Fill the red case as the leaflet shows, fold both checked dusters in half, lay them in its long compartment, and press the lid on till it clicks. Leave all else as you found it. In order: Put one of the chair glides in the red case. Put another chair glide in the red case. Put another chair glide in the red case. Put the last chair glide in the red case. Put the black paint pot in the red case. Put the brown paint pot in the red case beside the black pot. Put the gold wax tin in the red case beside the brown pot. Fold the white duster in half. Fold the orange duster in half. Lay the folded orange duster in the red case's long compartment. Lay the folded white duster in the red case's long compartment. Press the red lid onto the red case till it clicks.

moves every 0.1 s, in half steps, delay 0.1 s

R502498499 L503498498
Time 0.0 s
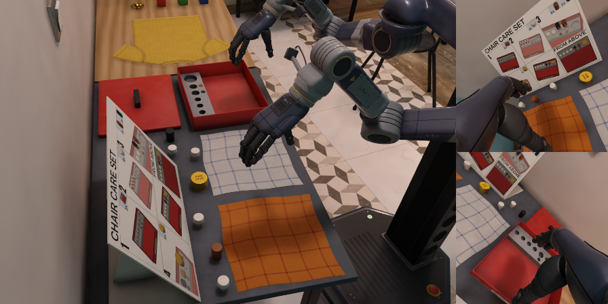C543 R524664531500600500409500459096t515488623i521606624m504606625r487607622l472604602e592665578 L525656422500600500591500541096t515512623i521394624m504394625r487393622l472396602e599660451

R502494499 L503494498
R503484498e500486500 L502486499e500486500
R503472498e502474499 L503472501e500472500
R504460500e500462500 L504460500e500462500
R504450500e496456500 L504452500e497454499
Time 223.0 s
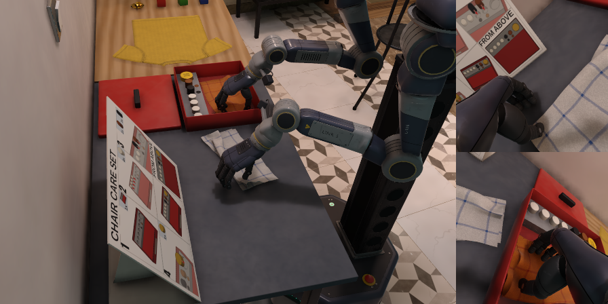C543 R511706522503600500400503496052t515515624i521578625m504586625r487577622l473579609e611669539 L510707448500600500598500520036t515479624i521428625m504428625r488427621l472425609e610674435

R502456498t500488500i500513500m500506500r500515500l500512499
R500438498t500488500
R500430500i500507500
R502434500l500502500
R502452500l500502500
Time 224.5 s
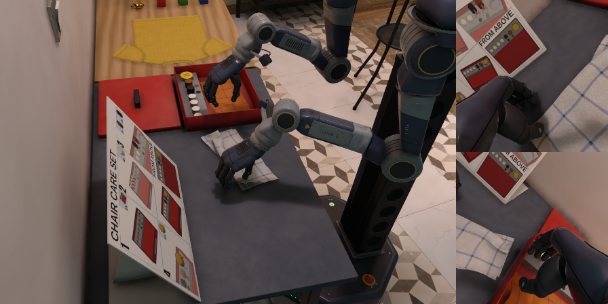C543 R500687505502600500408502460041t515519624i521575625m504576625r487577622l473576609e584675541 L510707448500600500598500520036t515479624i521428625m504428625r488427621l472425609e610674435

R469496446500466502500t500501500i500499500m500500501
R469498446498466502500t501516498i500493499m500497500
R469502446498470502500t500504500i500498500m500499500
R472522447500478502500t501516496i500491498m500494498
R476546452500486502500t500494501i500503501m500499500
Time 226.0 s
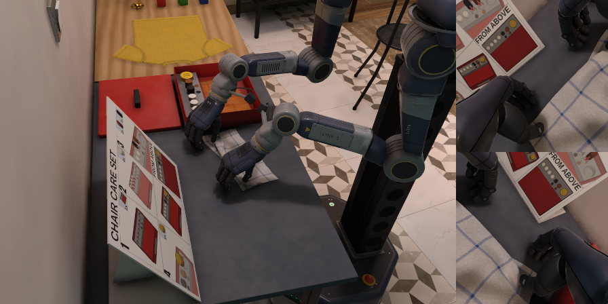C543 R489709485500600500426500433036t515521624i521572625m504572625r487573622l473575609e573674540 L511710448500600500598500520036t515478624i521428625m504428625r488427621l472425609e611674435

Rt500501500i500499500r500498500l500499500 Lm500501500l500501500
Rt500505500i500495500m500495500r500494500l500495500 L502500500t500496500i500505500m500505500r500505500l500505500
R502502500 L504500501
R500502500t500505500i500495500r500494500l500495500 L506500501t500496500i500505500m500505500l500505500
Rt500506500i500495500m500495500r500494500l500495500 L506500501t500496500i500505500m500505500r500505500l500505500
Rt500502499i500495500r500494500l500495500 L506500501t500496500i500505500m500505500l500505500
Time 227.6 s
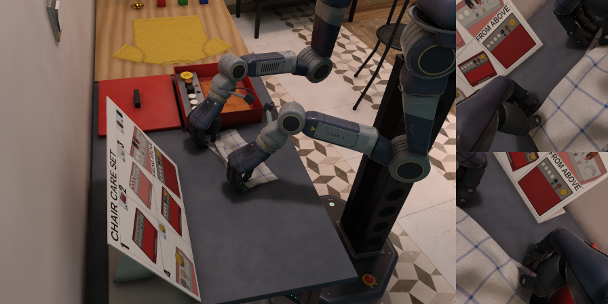C543 R489709485500600500426500433014t516521624i521550626m504551625r487548622l472553609e573674540 L514709448500600500598500521000t515464625i521448626m504449626r487448622l472449610e614674434

Rt499505500i500498499m500499500l500496500 Lt500494499r500505500
Rt500511499i499497499m500499499 Lt500495499i499503499m500501499
Rt499508500i500502501m500498500 L502502500t501488496i499507498m500503498
Rt500511500 Lt502482493i499511496m500505497
R500502498t500508499i501500500m500499500 Lt502481492i499512495
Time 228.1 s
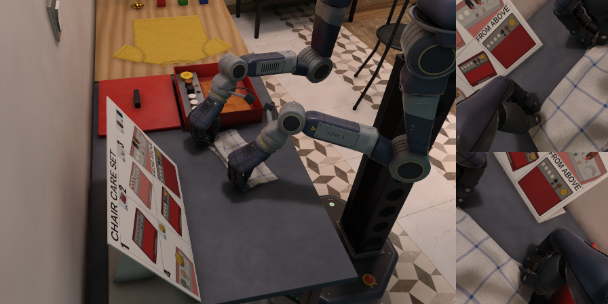C543 R489709485500600500426500433007t515525625i521546624m504548626r487547622l472549609e573674540 L514709449500600500598500520000t515462625i522449626m504451625r487453622l472451610e614674434

R500502498t501516496i500495498m500497498 Lt502481493
R500502500t502522494i499492497m500495497 Lm501505498
R502500500t502519494
R502498500
Rt502512496m500498499
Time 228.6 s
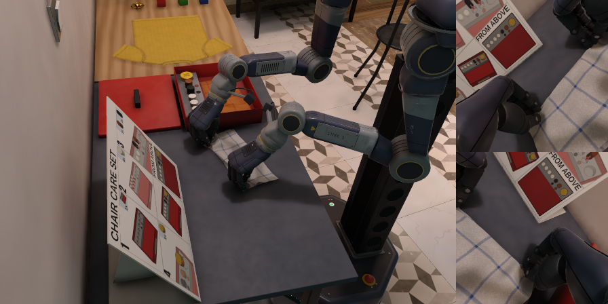C543 R489709485500600500426500433000t514538623i521544623m504545624r487547622l472549609e573674540 L514709449500600500598500521000t515462624i522449626m504451625r487453622l472451610e614674434

hold
Rm501497499
R502498500
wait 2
R500496500t503513496 L502496500
R500492500 L502492500
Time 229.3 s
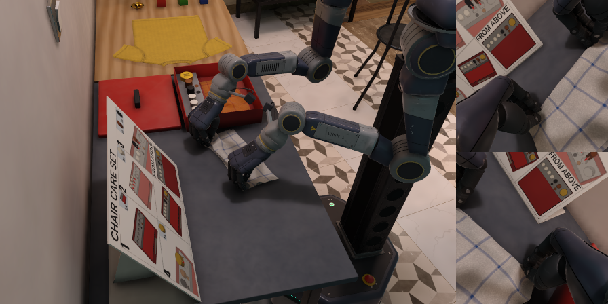C543 R489709485500600500426500433000t514538623i521544623m505545624r487547622l472549609e573674540 L514709449501600500598500521000t515462624i522449626m504451626r487453622l472451610e614674434

R500486500 L500484500
R502484500 L500480500
R504488501 L502486500
hold
hold
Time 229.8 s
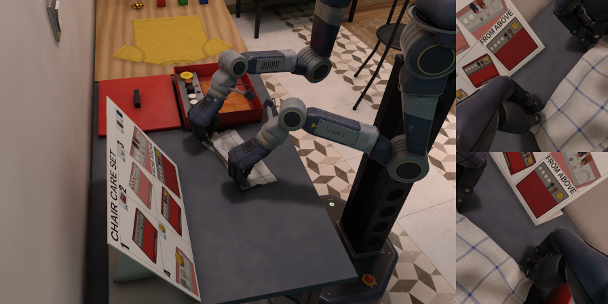C543 R489706485500600500426500433000t514538623i521544624m505545624r487547622l472549609e572674540 L514706449500600500598500520000t515462624i522449626m504451626r487453622l472451610e614674434

Rt503510497i499499499m499502499r500504500l500504500
Rt502504499i500502501m499504500
R500498502t501499499i501508501m499509501r500508500l498507500 L502502500
R499498504t501489501i502517503m500513502r500516501l498514501 L502504500
R499500504500500502500t501483501i501523501m500522501r500519500l499519500 L502504500
R502500502497500503500t500484502i500518501m500517500r500514500l500514500 L502506500
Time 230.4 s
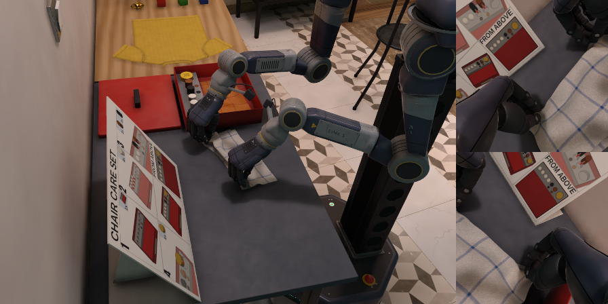C543 R489706485500600500426500433008t514533623i522556626m504556625r487559622l471560610e572674540 L514707449500600500598500520000t515462624i522449626m504451626r487453622l472451610e614674434

Ri499513499m500513499r500509499l501508500 L502506500
R503498503497502503500i499506499m500505500r500505500l501505500 L502506500
Rt501500500i499502499 L500504500
hold
R500500500
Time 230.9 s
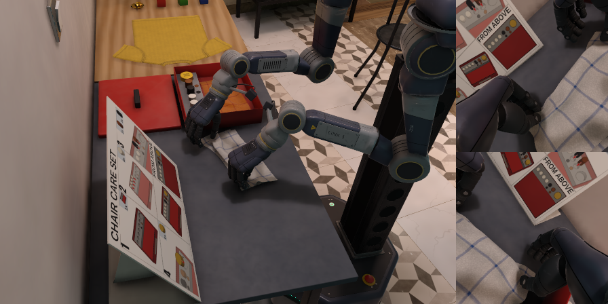C543 R489706485497600498425497434036t515521625i521572625m504572625r487572622l472574610e575674541 L514708449500600500598500520000t515462624i522449626m504451626r487453622l472451610e614674434

R500504500 L502500500
R502508498
R504510499
R504508501
R502508500
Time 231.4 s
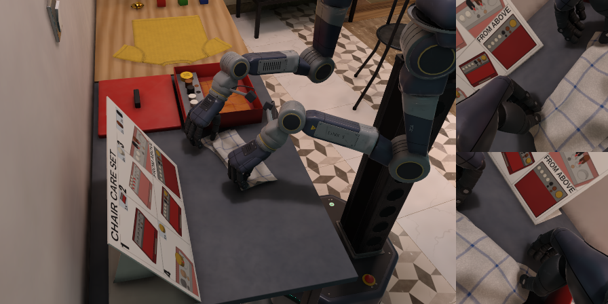C543 R489708485498600498425497434036t515521625i521572625m504572625r487573622l472574610e575674541 L514708449500600500598500521000t515462624i522449626m504451626r487453622l472451610e614674434

hold
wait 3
R500502502
hold
R502502500
R500502500
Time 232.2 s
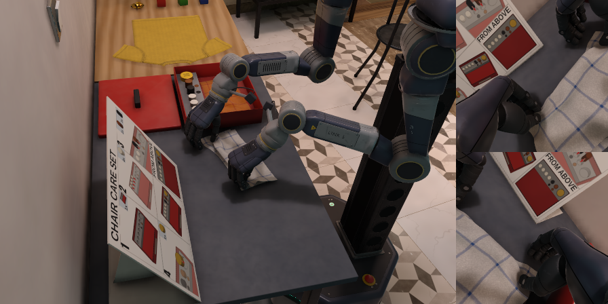C543 R489709485498600498425497434036t516521625i521572625m504572625r487573622l472574610e575674541 L514708449500600500598500520000t515462624i522449626m504451626r487453622l472451610e614674434

R495502495500498500500t499500500
R490502490
R486502487t499502499
R486502487t499503499
R492502490t499504499
